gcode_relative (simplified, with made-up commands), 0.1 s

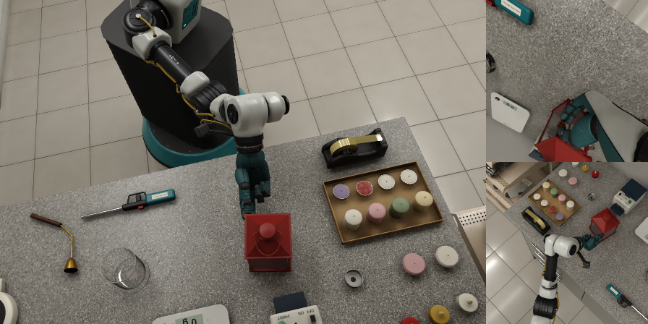R 706 -516 1000, 59 -80 -14, -10 10 -99, 12, tips 15 33 124, 23 61 126, 6 60 125, -10 40 66, -22 39 60. Camera 953 -772 1872, -33 36 -87, 83 55 -9

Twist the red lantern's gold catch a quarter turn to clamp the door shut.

G91 G1 X-0.9 Y0.0 Z0.0 A0.0 B0.0 C0.0 S2.1
